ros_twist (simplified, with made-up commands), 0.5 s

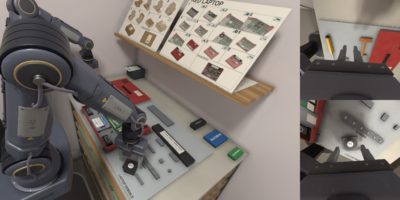R 354 -286 56, 1 0 -100, 59 -81 0, 68. L 420 363 104, 0 0 -100, 100 1 0, 22. Base. Camera 134 -632 620, 53 64 -55, 81 -58 10

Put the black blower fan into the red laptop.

right_twist: {linear: {x: 0.002, y: 0.000, z: -0.025}, angular: {x: 0.00, y: 0.03, z: 0.00}}
right_gripper: {position: 0.068}
left_twist: {linear: {x: 0.000, y: 0.000, z: 0.000}, angular: {x: 0.00, y: 0.00, z: 0.00}}
left_gripper: {position: 0.022}
cmd_vel: {linear: {x: 0.000, y: 0.000}, angular: {z: 0.000}}
